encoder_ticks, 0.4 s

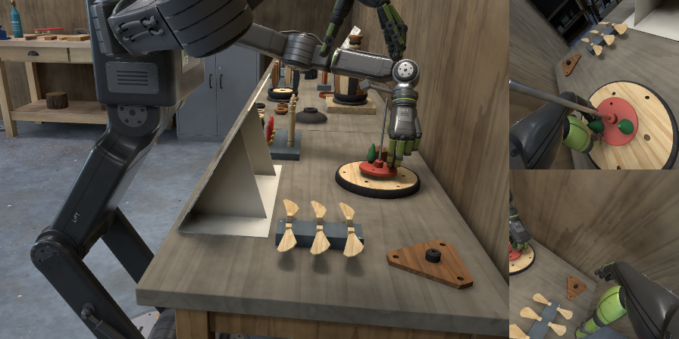R joints 98 54 -66 120 -104 98 -118, 448 -204 375, 0 0 -100, 100 0 0, 96, tips 15 -12 123, 21 106 124, 4 106 125, -13 107 122, -28 104 102. L joints 71 17 -71 39 98 -76 -78, 593 127 67, 0 12 -99, 6 99 12, 19, tips 15 -27 125, 24 -62 126, 6 -61 126, -10 -41 61, -22 -40 55. Torso joints 453. Base. Camera 362 -1007 464, -11 93 -36, 99 12 1
3167,2662,1296,3414,862,3165,701,96,15,-12,123,21,106,124,4,106,125,-13,107,122,-28,104,102,2851,2237,1240,2494,3162,1179,1159,19,15,-27,125,24,-62,126,6,-61,126,-10,-41,61,-22,-40,55,453,0,0,2048

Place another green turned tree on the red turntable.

3167,2662,1296,3414,862,3165,701,96,15,-12,123,21,106,124,4,106,125,-13,107,122,-28,104,102,2833,2290,1242,2589,3135,1239,1306,4,15,-32,123,23,-59,125,6,-59,125,-10,-41,61,-21,-40,55,453,0,0,2048
